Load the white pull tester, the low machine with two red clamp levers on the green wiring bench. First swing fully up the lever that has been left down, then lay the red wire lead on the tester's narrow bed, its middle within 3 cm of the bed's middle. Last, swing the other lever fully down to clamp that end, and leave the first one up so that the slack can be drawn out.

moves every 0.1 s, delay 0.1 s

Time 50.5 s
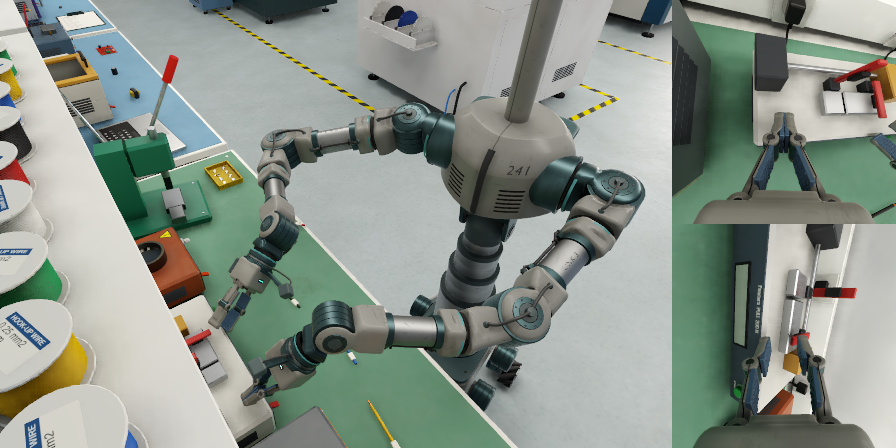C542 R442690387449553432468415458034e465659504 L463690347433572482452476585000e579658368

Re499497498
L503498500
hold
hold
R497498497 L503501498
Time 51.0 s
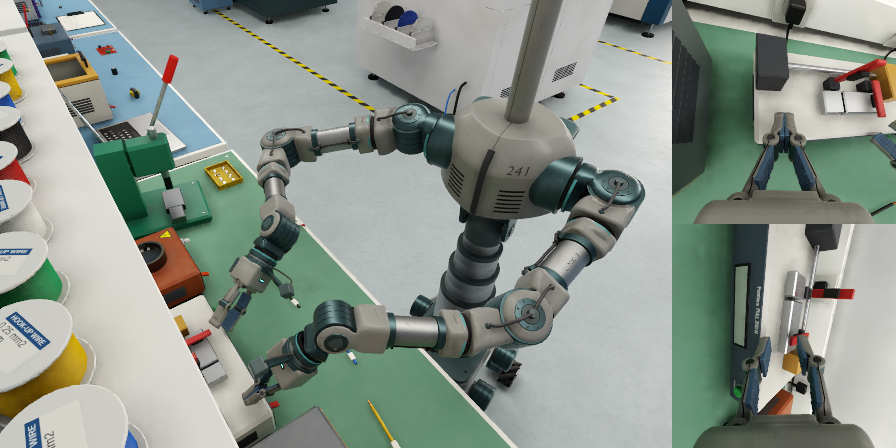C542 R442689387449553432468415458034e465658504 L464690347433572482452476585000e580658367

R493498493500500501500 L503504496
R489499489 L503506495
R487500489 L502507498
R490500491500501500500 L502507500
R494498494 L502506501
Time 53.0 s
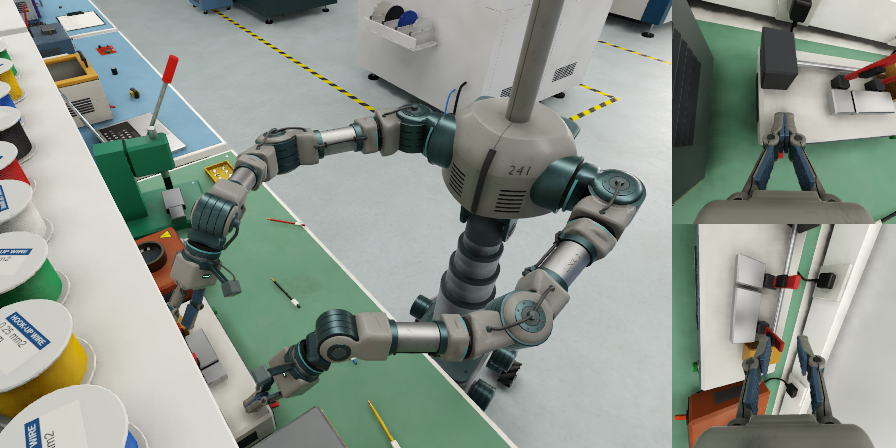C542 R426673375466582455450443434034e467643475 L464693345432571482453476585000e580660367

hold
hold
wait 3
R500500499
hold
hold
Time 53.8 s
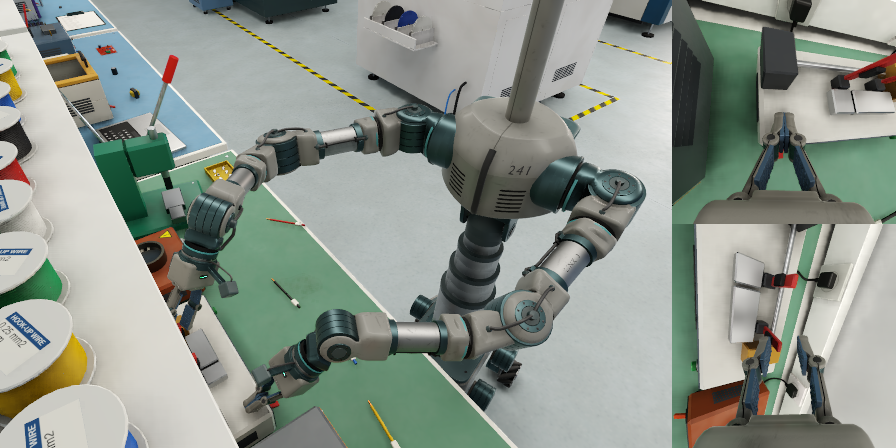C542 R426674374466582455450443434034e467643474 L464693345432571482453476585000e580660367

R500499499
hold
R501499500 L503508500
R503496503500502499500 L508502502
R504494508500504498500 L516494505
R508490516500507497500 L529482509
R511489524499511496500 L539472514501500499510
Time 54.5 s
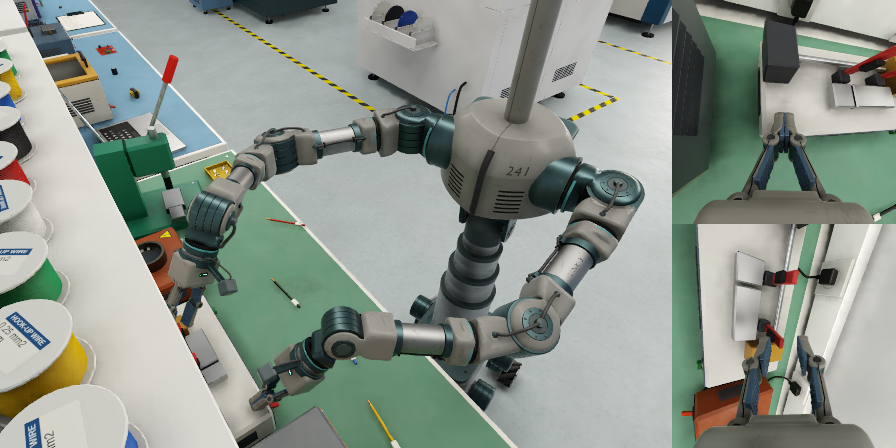C542 R427672378465583457444445438034e466642478 L470690347433572482452476585000e587661362

R512490529498514494500 L546473517501500499508
R511494531498516492500 L548478518500500500539
R511497532498517492500 L550482518
R511499533498518493500 L550485518501500499540
R510500533498518493500 L550487519501500499540
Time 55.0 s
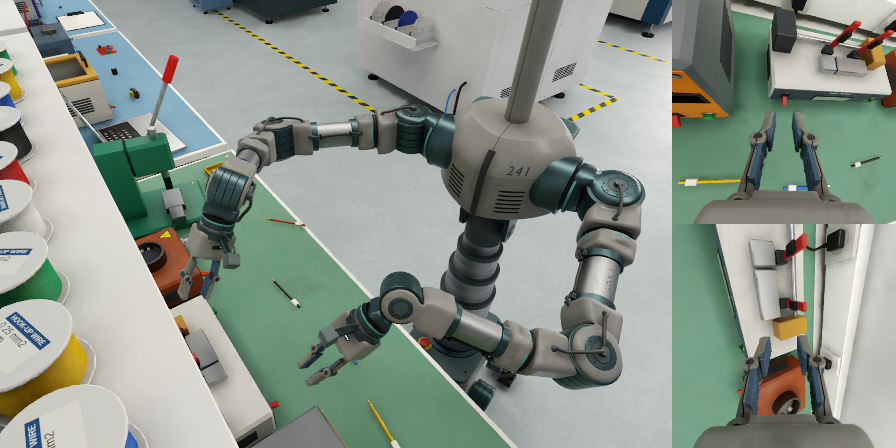C542 R433669395463586464423451461034e463642491 L495679356433572482452476584041e607663350

R510500533498518493500 L548489518500500499540
R510501533498518493500e499497522 L538492514500500499536
R510501533498518493500e500498522 L526494510
R509502533498518494500 L514497505
R509503533498518494500 L505498502
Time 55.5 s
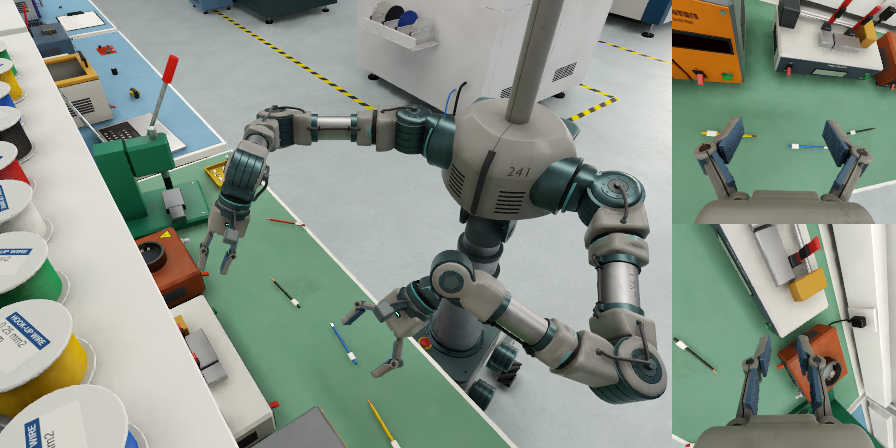C542 R437670412463589472409459492034e463642505 L512676363433572482452476584096e619664346

R509503533498518494500
R509503533498518495500
R510504532498519495500
R510503532498519496500
R509503532498519496500
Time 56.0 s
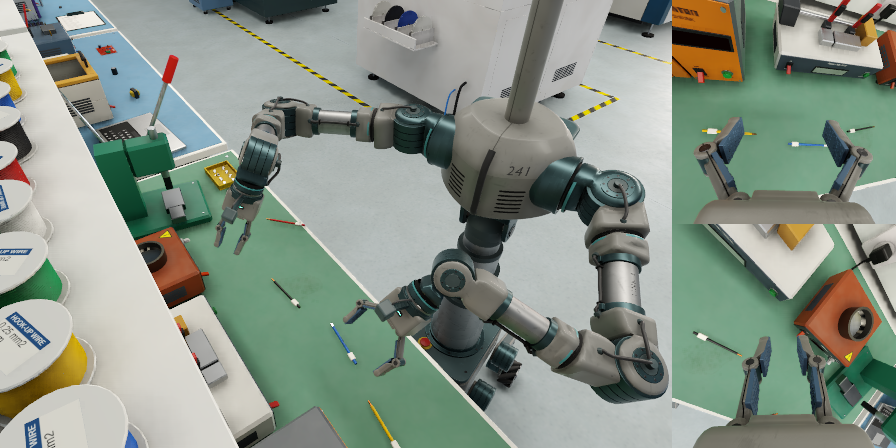C542 R442672430462591481409467526034e465642518 L512676363433572482452476584096e619664346

R509505533498518496500
R510506533498518496500
R509505532498519497500
R509505531498519498500
R509506531498519498500
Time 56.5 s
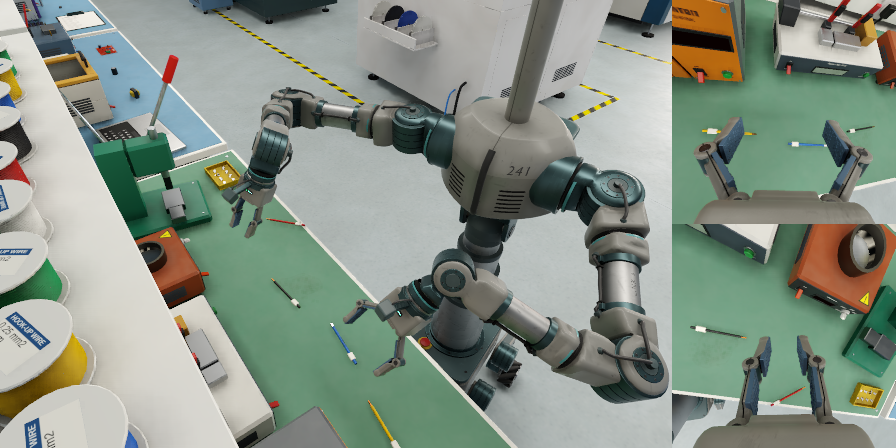C542 R446676448462592490423474558034e470642532 L512676363433572482452476584096e619664346

R509506532497518498500
R509507532497518498500
R509507532498519498500
R509508531498519499500
R509509531498519500500
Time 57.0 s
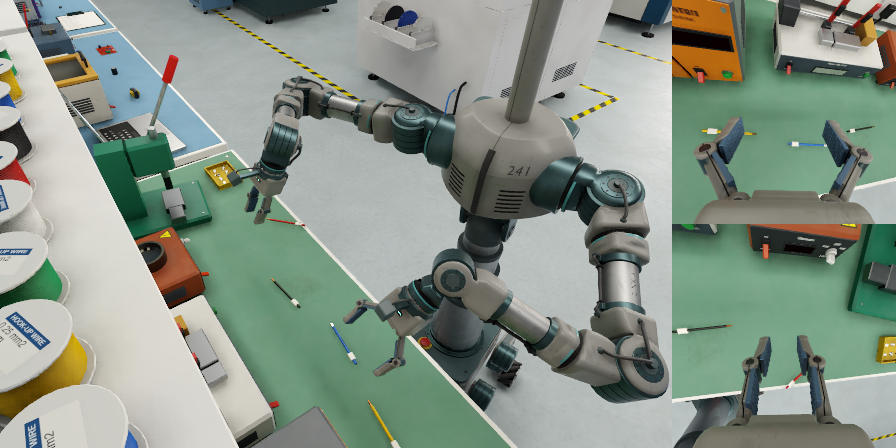C542 R450681466462593499448480583034e477640545 L512676363433572482452476584096e619664346

R509510531498519500500
R509510530498518500500
R508511530498518500500
R508513529497519500500e515498517
R508514528497519501500
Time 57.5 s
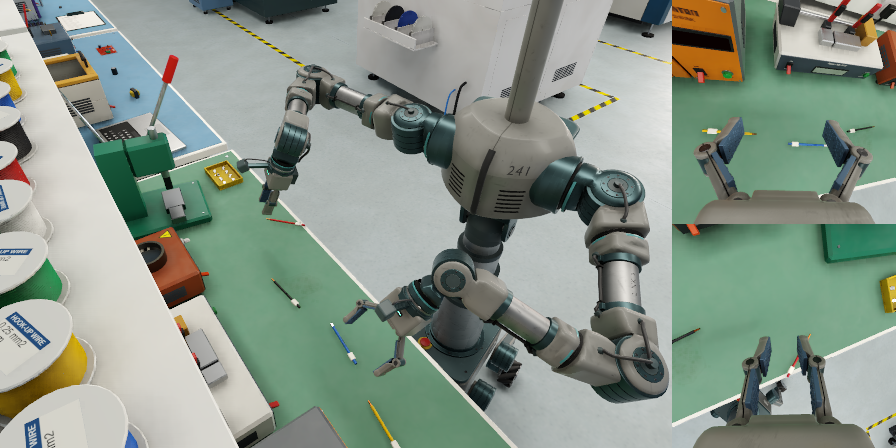C542 R454688482463593508481484597034e486637557 L512676363433572482452476584096e619664346

R508516527498518502500
R507519525498518502500
R506521520498518502500
R505521516498517502500
R504517511498513502500
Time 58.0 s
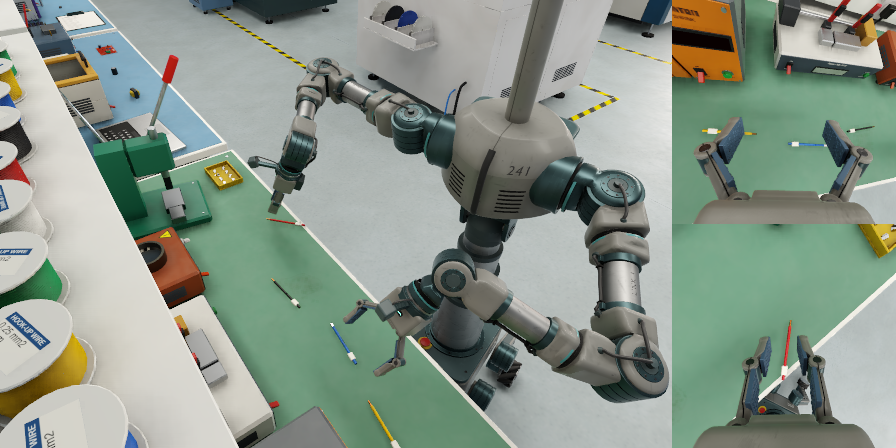C542 R457699495463592517515488598034e492635563 L512676363433572482452476584096e619664346

R503512507499509501500
R502505503
R502501501500501500500
hold
hold
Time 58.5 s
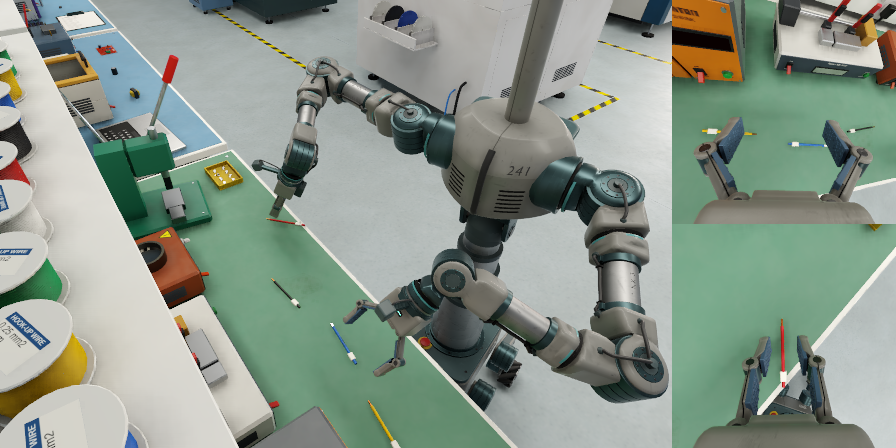C542 R458703497464591519523489597034e492634563 L512676363433572482452476584096e619664346

R501498500
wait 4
R502497501 L501498500
hold
hold
hold
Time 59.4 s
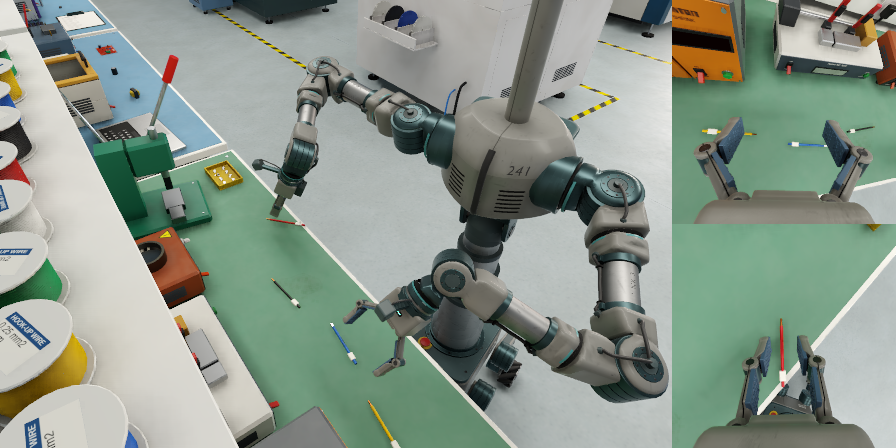C542 R458703497464591519523489597034e492634563 L512676363433572482452476584096e619664346

R502504500500501500495 L501499500
R502511500500501500491
R502516500500501500500
R503519500
R503517500
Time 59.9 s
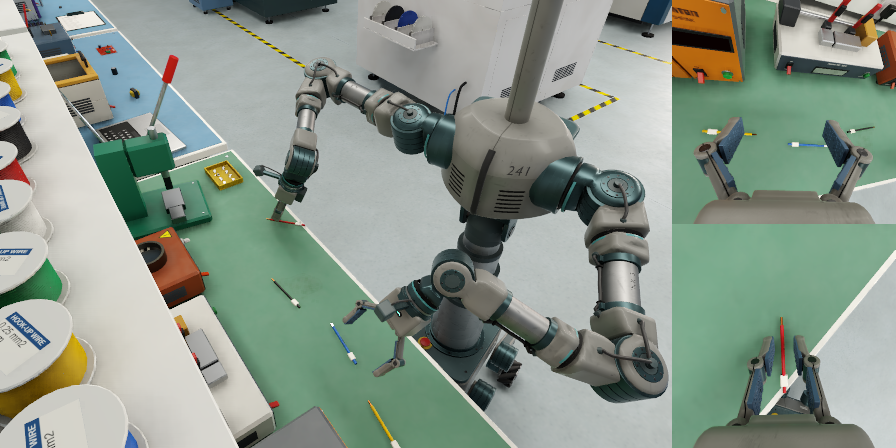C542 R458710497464591519525489596025e490635561 L512676363433572482452476584096e619664346

R502512501
R501507500
R501506501
hold
hold
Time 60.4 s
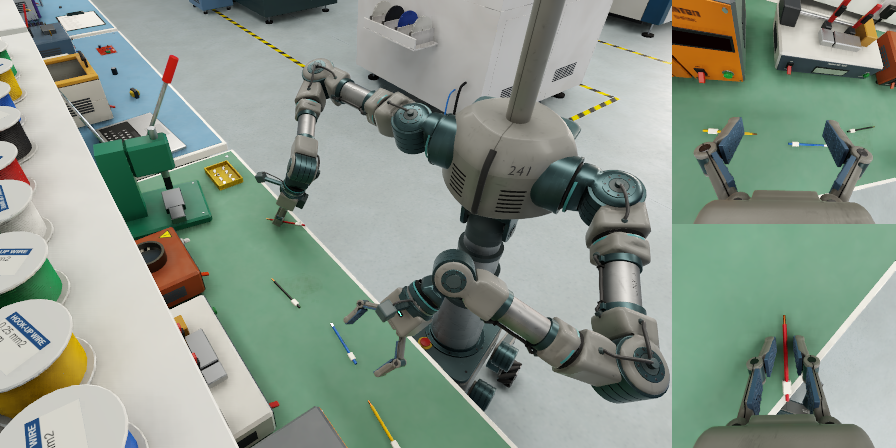C542 R458713496463591518525491596025e490635561 L512676363433572482452476584096e619664346

R502506503
hold
R502506503501501499474
hold
R502505504502500498500
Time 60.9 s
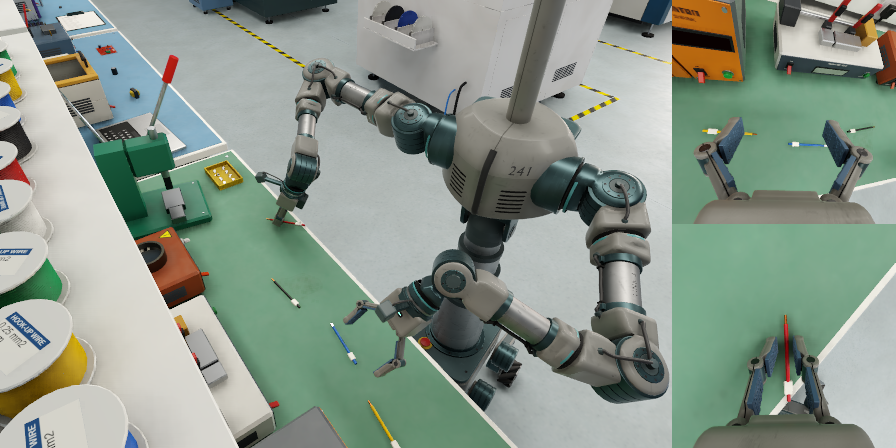C542 R458713496463591517525492596011e490635561 L512676363433572482452476584096e619664346

hold
hold
hold
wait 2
R501500504
R501495503502498498500
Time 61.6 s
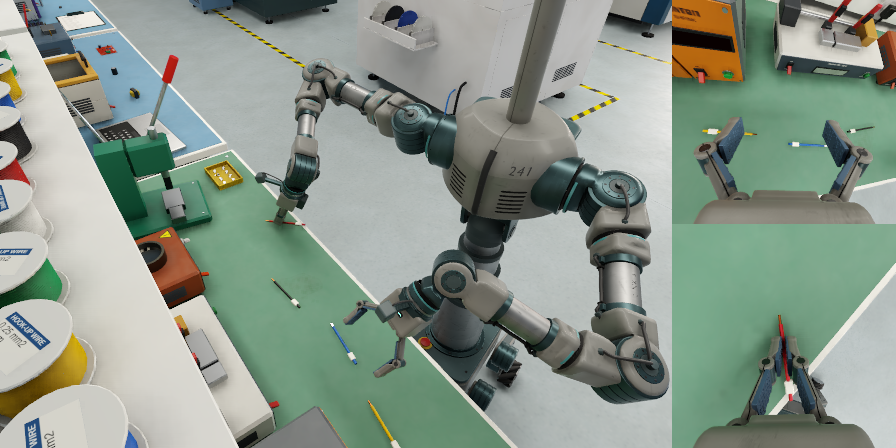C542 R459713496464591518525491596005e490635561 L512676363433572482452476584096e618664346

R501484498501494498500
R502473491501491497500
R503470484501487495500
R502471477501484495500
R501474473501482495500
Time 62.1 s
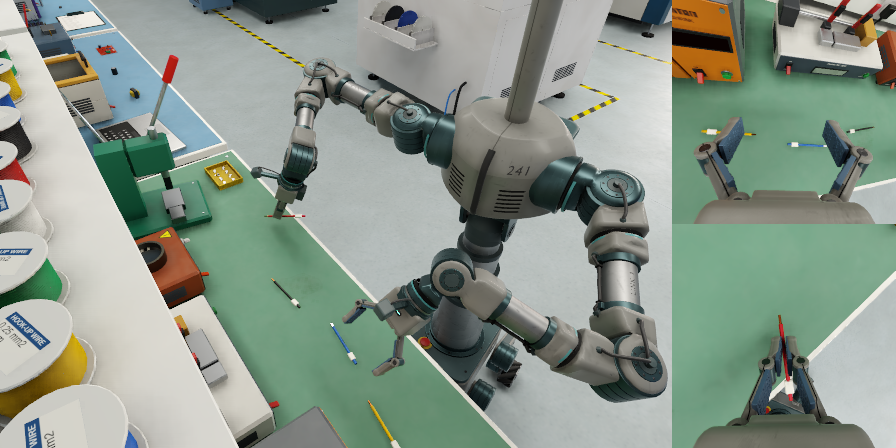C542 R459703491468594514507488599005e489635560 L512676363433572482452477584096e619664346

R502478470502482495500
R502480467501482495500
R501482466501482495500
R501484466500481495500
R501485465500481496500
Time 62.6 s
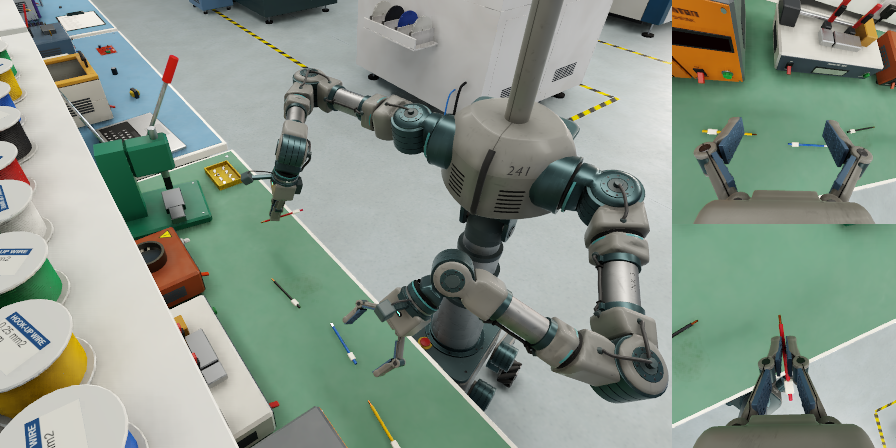C542 R459692474474596506472486595005e479640549 L512676363433572482452477584096e619664346

R501486464499482497500
R501487464499482497500
R501488464499481497500e484503470
R500488464499481497500
R500489464499482498500
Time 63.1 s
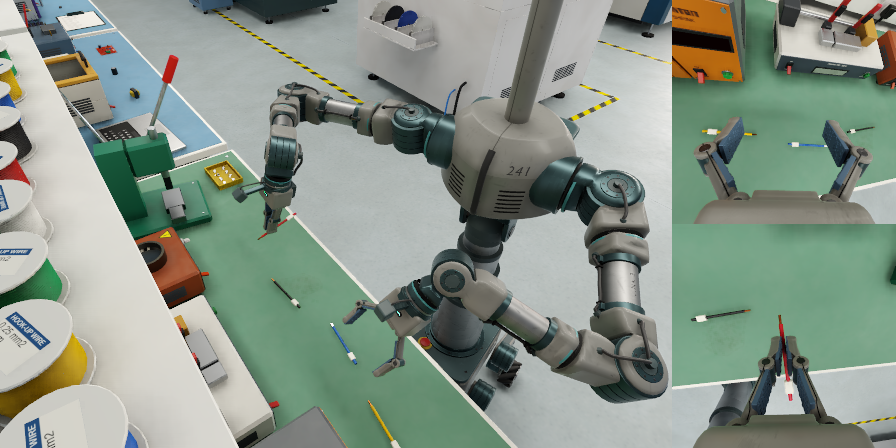C542 R459685454481598497439491579005e470642533 L512676363433572482452477584096e619664346

R500490464498482498500
R500490463498481498500
R500491463498481499500
R499492463497481499500
R498492463497481499500
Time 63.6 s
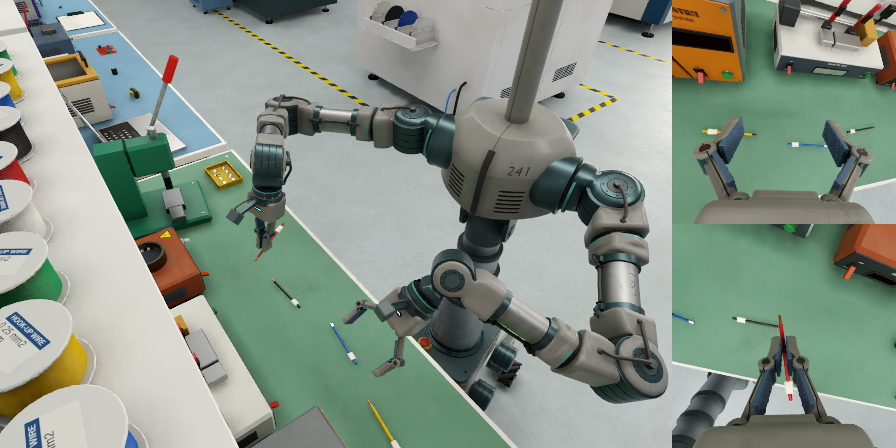C542 R458681433488599489415496553005e465644516 L512676363433572482452477584096e619664346

R498492463496482500500
R498492463496482500500
R498493464496482501500
R497494463496482501500
R496495463496481501500e500498469
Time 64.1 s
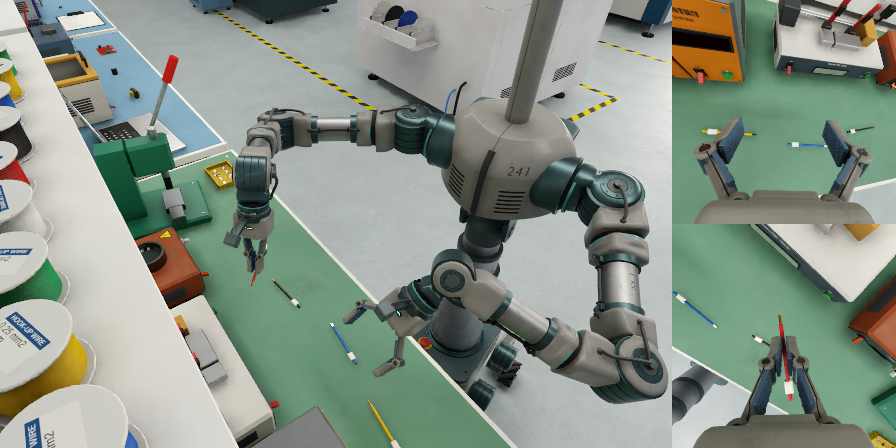C542 R456678413495598480402499520005e463644499 L512676363433572482452477584096e619664346

R496495463496481501500
R495495464495482502500
R494497464494482502500
R492498464494482502500
R491499464494482503500
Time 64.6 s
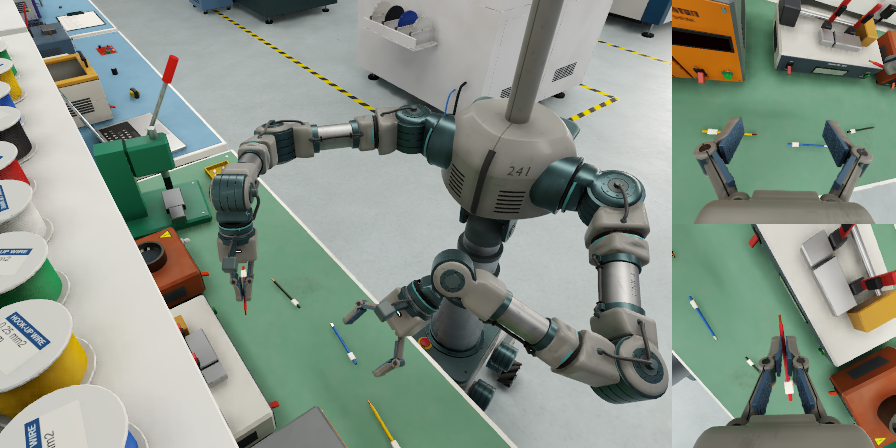C542 R452677392503596471401498484005e465644482 L512676363433572482452477584096e619664346

R489500465494483504500
R487502467494483504500
R485504469494483503500
R484505473494485503500
R486504480495488503500
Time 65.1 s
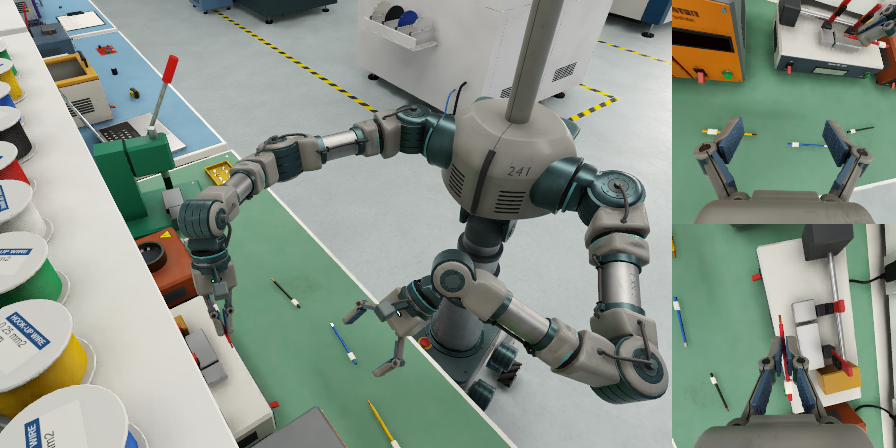C542 R445679373510592463412491453005e470644464 L512676363433572482452477584096e619664346

R490503488496492503500
R495501495498496502500
R499499499
R501498500500500501500
hold
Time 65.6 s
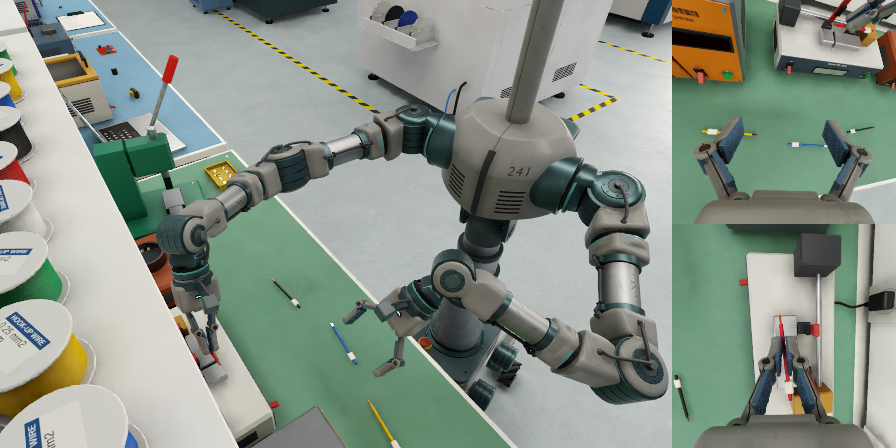C542 R441681368512591461418486444005e473643459 L512676363433572482452476584096e619664346

hold
hold
hold
R502498502
hold
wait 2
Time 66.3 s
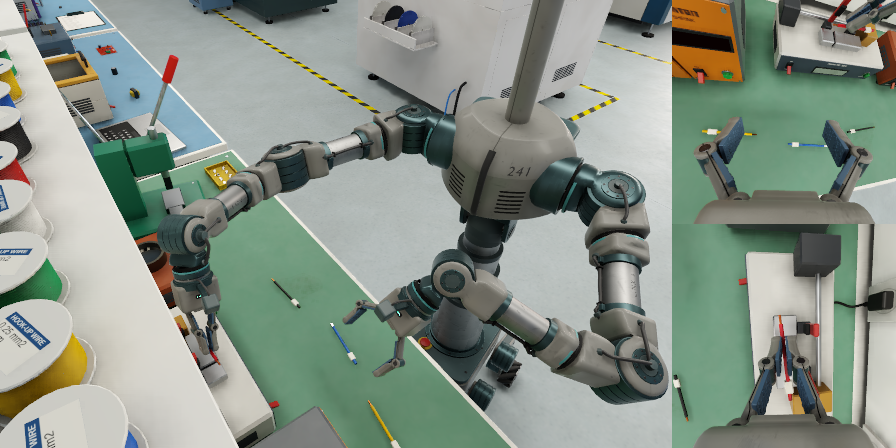C542 R440681368511591461418486444005e473643460 L512676363433572482452476584096e619664346

R502502500500501500500
R502506500500503500500
R501511499500504500500
R501514498499504500500
R501514499500503500500
R501510500
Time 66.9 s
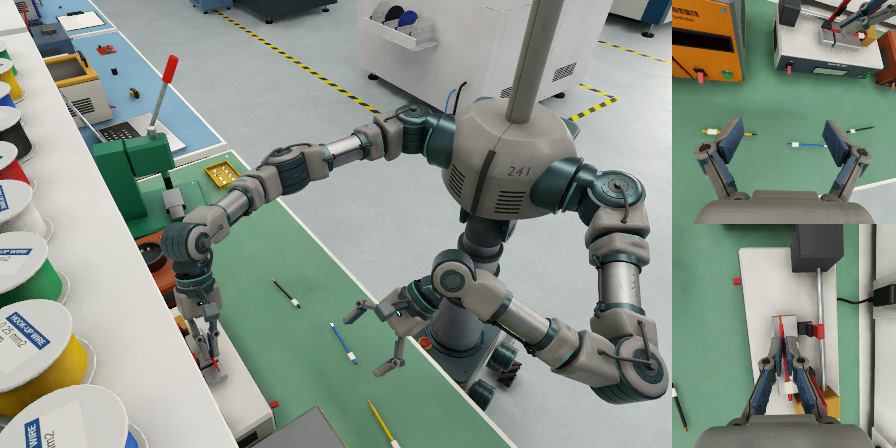C542 R440687367509591460415486449005e473647460 L512676363433572482452476584096e619664346

R502506501
R502503501
hold
hold
R502502501500500500511
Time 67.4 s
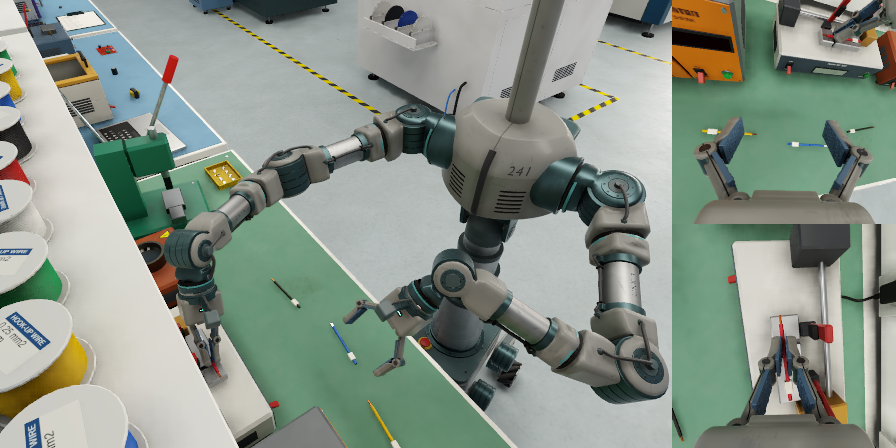C542 R440689367509591460415486449005e473648460 L512676363433572482452476584096e619664346

hold
R502502501
hold
R501501501
R501498502
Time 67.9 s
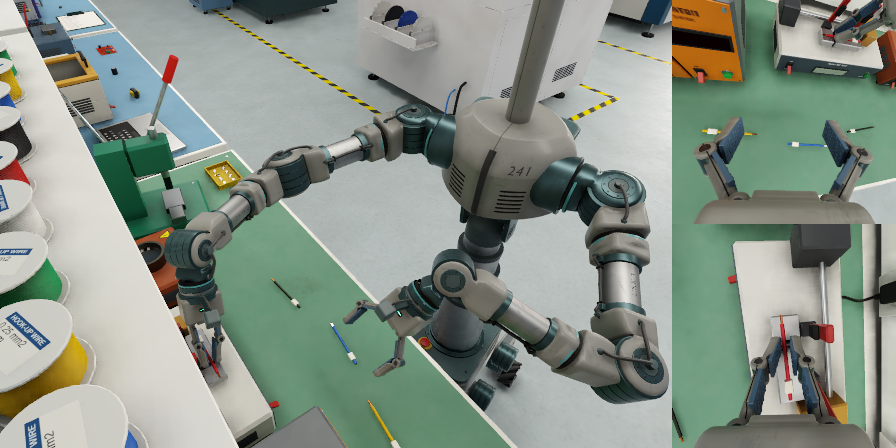C542 R440689367509591460415486449016e473648460 L512676363433572482452476584096e619664346

R501493504500501502500
R498486506501501505500
R495480507502501509505
R492479503502501512500
R491481498503502515514
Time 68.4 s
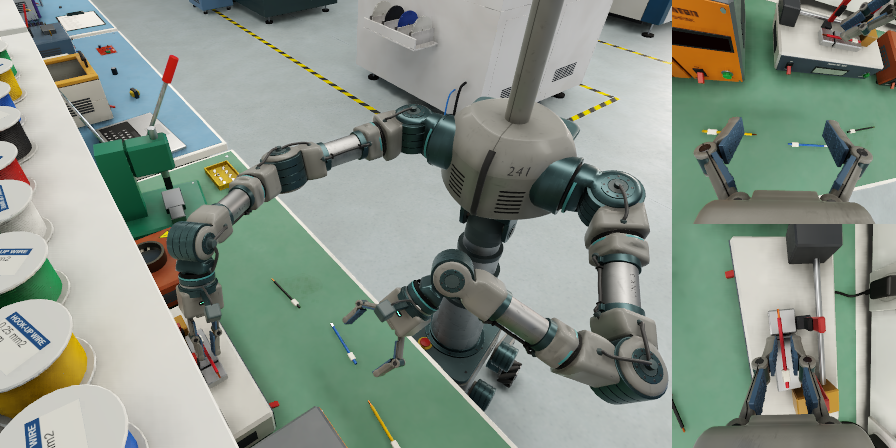C542 R438684369499592461416479450019e471644463 L512676363433572482452476584096e619664346

R493485491504502516500
R498488486504502517503
R505490483504502516500
R509493484504502515500
R510494488503502513500
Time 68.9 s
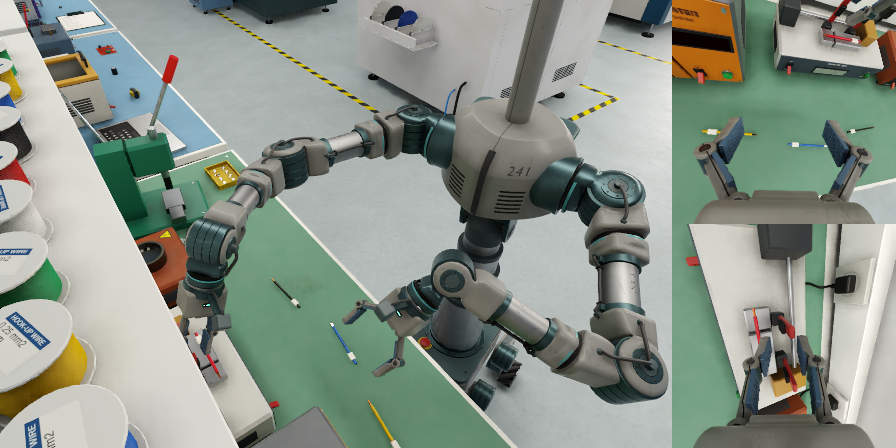C542 R436678363471590469423459451033e475638456 L512676363433572482452477584096e619664346

R509496492502501509500
R506497496501501505500
R503498499501500502500
hold
hold
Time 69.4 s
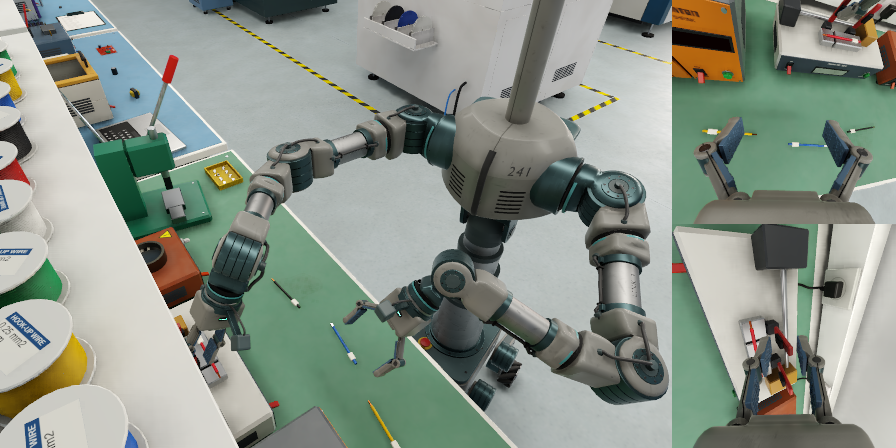C542 R439677359460587472428451450033e477638453 L512676363433572482452476584096e619664346

hold
R503500503
R504501504499501501500
R505502504496501505500
R506503504494500509500
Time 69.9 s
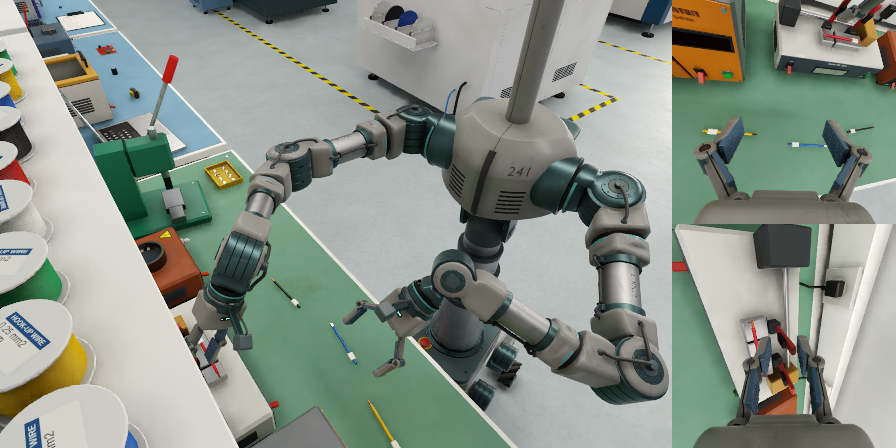C542 R440678360457585470429448452033e475639456 L512676363433572482452476584096e619664346

R505505504492500512500
R506508504491500513500
R507510505492500512500
R508513505494500509500
R509516506497499505500
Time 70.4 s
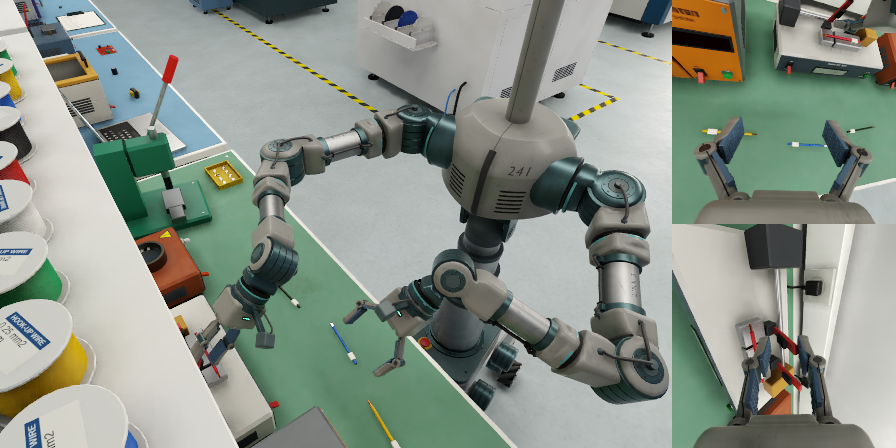C542 R442679362438567458445425463035e470643465 L512676363433572482452476584096e619664346

R511519508
R511517509502500497500
R513512509503501495500
R512511508504500495500
R510510507503500495500
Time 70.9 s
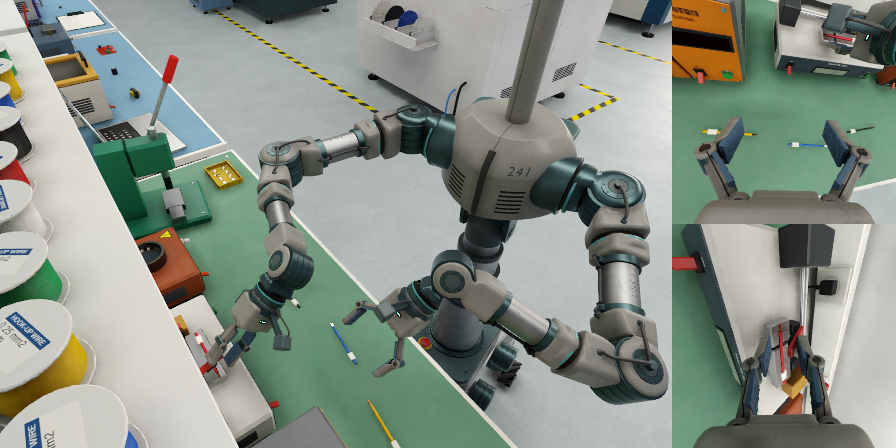C542 R448688366441570460442429460033e469646467 L512676363433572482452476584096e619664346

R506508504502500496500
R503505502502500498500
R502503501
hold
hold
R504499503
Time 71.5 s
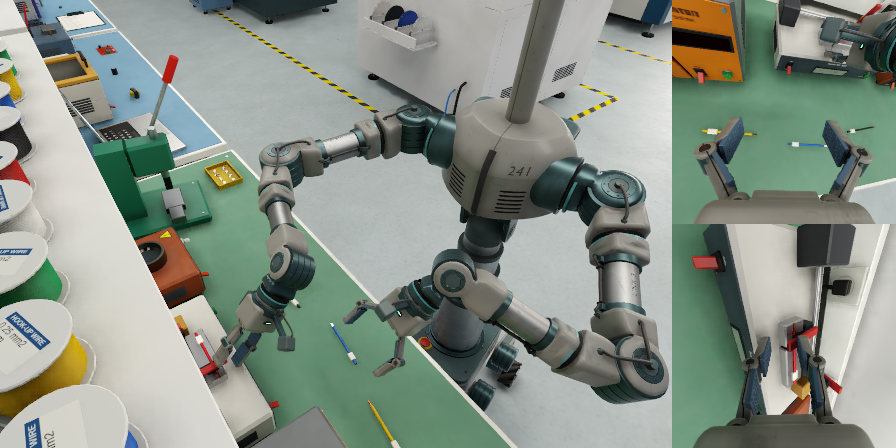C542 R449690367443572461440431459034e469647467 L512676363433572482452476584096e619664346

R508494506501500499513
R515484510
R520474513500500500535
R524467516
R526465518500500500530
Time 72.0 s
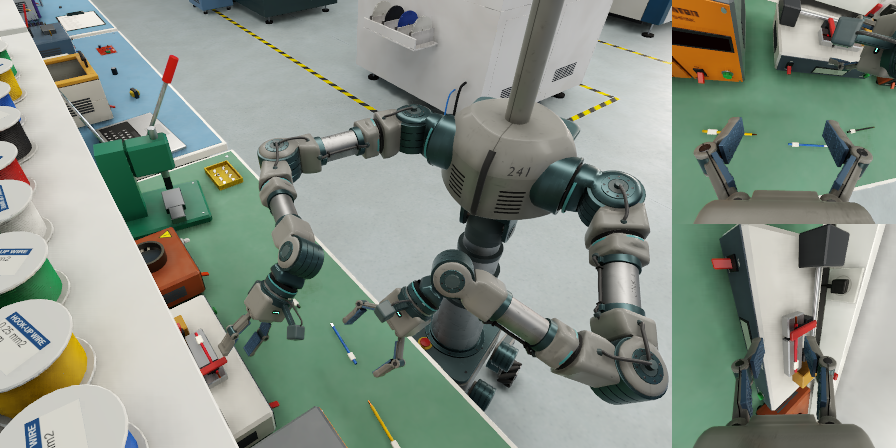C542 R456683371444573461440432459067e468643471 L512676363433572482452476584096e619664346

R525467517
R522471515501501500519
R516477511
R511484507
R506491503
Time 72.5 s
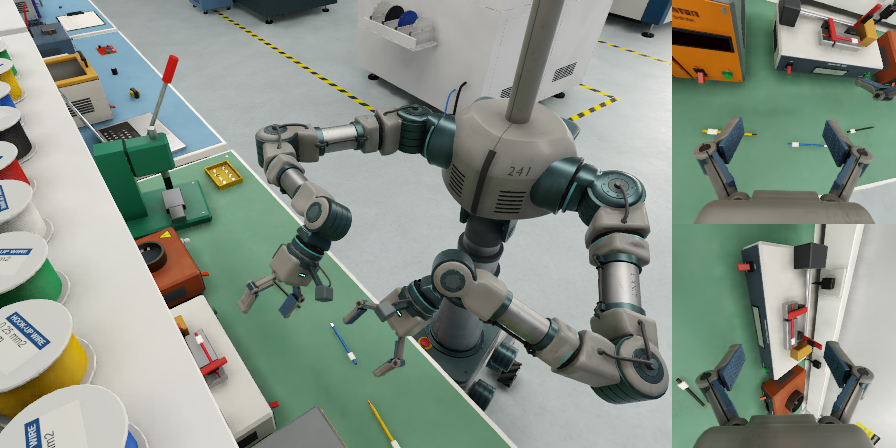C542 R467668379444573462440432459096e467637473 L512676363433572482452476584096e619664346

hold
hold
hold
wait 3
R500499500
Re500497500
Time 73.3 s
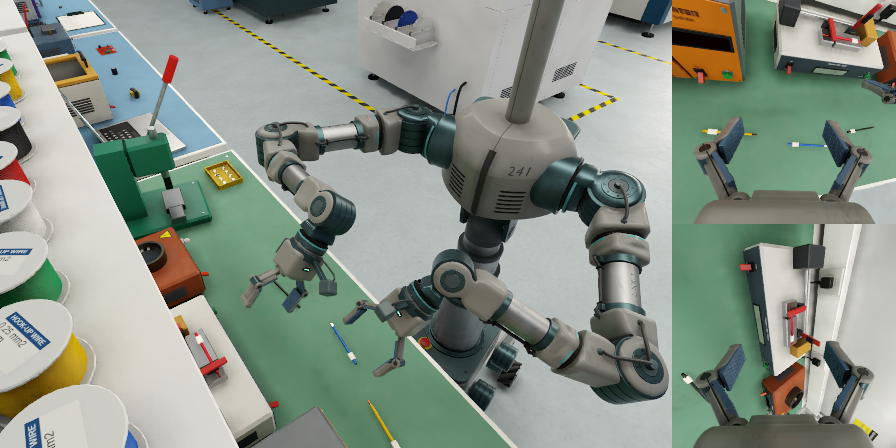C542 R467667379444573462440432459096e467637473 L512676363433572482452476584096e619664346

hold
hold
hold
hold
hold
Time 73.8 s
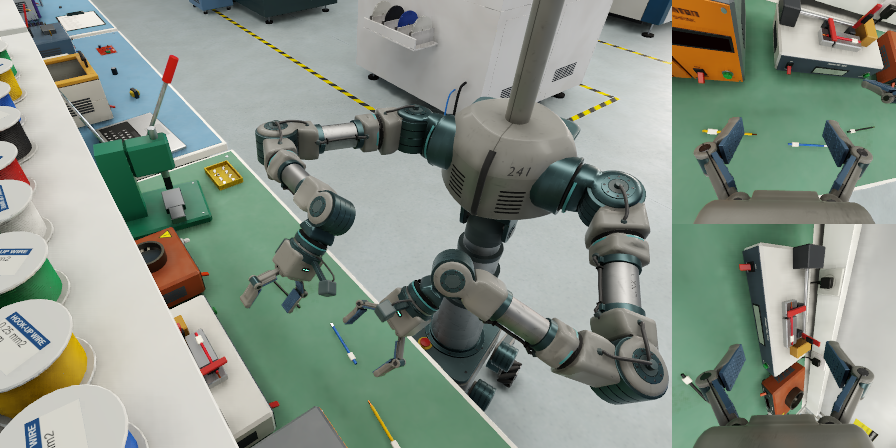C542 R467668379444573462440432459096e467636473 L512676363433572482452476584096e619664346

hold
hold
hold
hold
hold
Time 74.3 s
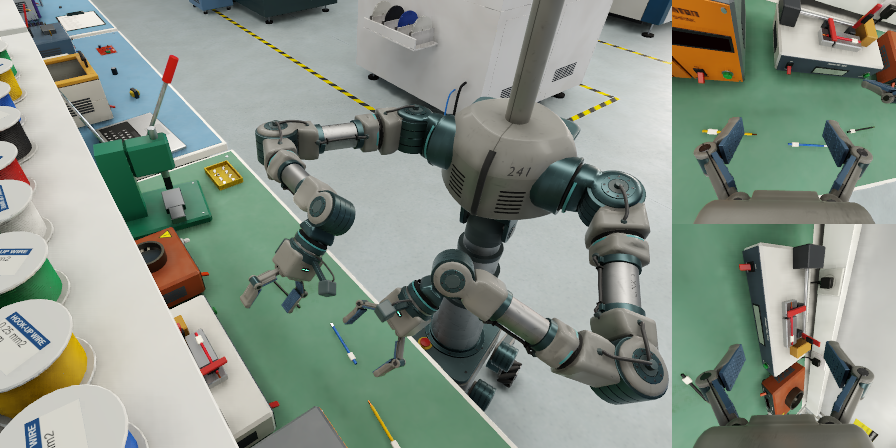C542 R467668379444573462440432459096e467636473 L512676363433572482452476584096e619664346

done
